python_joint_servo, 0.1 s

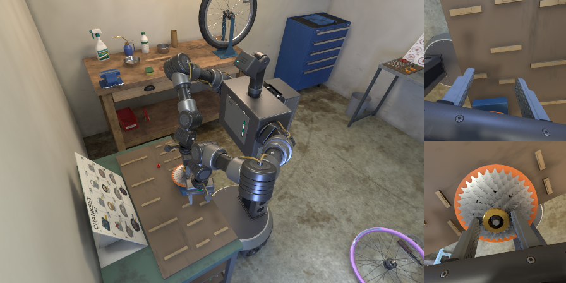R joints 128 -14 -122 104 -41 26 -142, 415 57 992, 0 0 -100, -17 -99 0, 49. L joints 120 39 -115 127 -71 15 70, 433 259 1006, 0 0 -100, 96 -26 0, 63. Torso joints 720. Base. Camera 673 812 1905, -34 -65 -68, -91 42 4
right.servo_j([2.227, -0.240, -2.135, 1.817, -0.722, 0.455, -2.474])
right.gripper.move(0.049)
left.servo_j([2.100, 0.674, -2.014, 2.217, -1.244, 0.266, 1.229])
left.gripper.move(0.063)
torso.move(0.720)
base.move(0.000, 0.000, 0.000)

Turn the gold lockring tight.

right.servo_j([2.227, -0.239, -2.134, 1.821, -0.722, 0.453, -2.473])
right.gripper.move(0.009)
